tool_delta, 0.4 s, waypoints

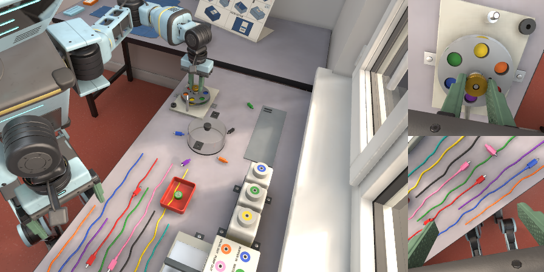R -237 533 270, 0 100 0, -74 0 -67, 110. L 7 662 881, 0 100 0, -92 0 38, 28. Base. Camera 732, 4 73 68, 100 -6 0

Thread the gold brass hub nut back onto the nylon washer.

R500500499 L500500501500500610473 B500500500
